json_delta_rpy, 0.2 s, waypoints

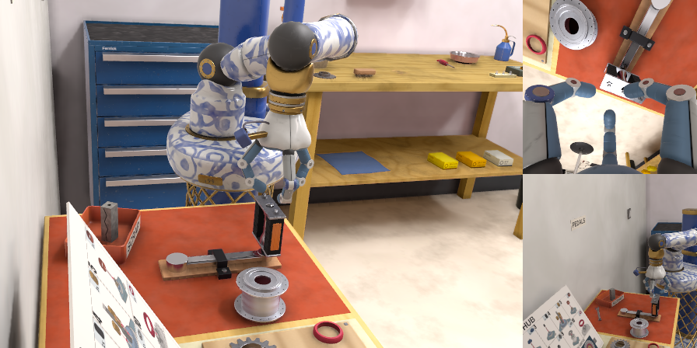R 535 244 150, 4 1 -100, -91 -40 -4, 42, tips 0 -29 133, 25 14 132, -25 14 133. Base. Camera 1397 366 555, -91 -16 -39, -21 97 9

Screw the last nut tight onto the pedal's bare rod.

{"arm": {"position": {"x": -9.8, "y": -2.1, "z": 20.0}, "rotation": {"roll": 2.2, "pitch": -6.7, "yaw": 1.9}, "grip": 0.32, "thumb": {"thumb_x": 0.0, "thumb_y": -1.0, "thumb_z": 0.3}, "index": {"index_x": 1.6, "index_y": 0.8, "index_z": 0.0}, "middle": {"middle_x": -1.6, "middle_y": 0.6, "middle_z": 0.3}}, "base": {"forward": -0.2, "left": 0.0, "turn_left": 0.0}}
